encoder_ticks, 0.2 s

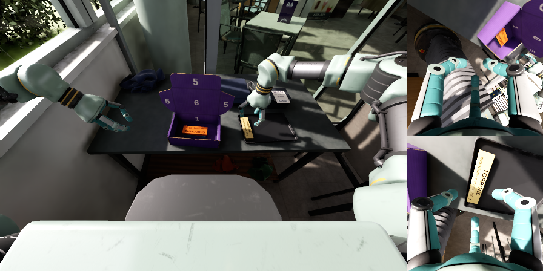R joints 99 36 -114 87 -106 85 -54, 555 -232 916, 0 0 -100, -22 -98 0, 72, tips 0 -44 146, 38 22 146, -38 22 147. L joints 105 74 -110 107 -78 75 -18, 432 302 999, 4 -57 -82, 93 -27 24, 35, tips 0 25 147, 22 -13 146, -22 -13 147. Torso joints 377. Base. Camera 99 1 1401, 58 0 -82, 0 -100 0
3172,2459,751,3033,843,3013,1429,72,0,-44,146,38,22,146,-38,22,147,3245,2887,794,3267,1159,2906,1842,35,0,25,147,22,-13,146,-22,-13,147,377,0,0,2048

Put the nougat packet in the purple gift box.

3168,2449,733,2973,863,3005,1208,72,0,-44,147,39,22,146,-38,22,147,3246,2888,794,3268,1159,2906,1842,35,0,25,147,22,-13,146,-23,-12,147,377,0,0,2048
